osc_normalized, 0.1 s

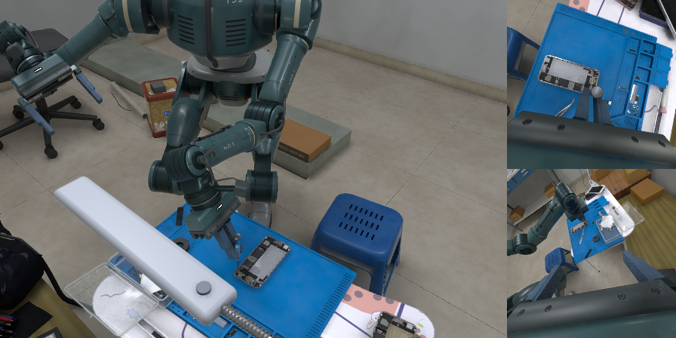R 435 -238 755, 34 72 -60, 78 -57 -24, 110. L 599 136 564, 18 45 -87, 92 -39 -1, 9. Camera 1133 235 1196, -78 -9 -61, -13 99 2

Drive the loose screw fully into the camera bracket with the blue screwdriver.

[0.000, 0.000, 0.000, 0.000, 0.000, 0.000, -1.00, -0.002, 0.001, 0.000, -0.004, 0.006, -0.112, 1.00]
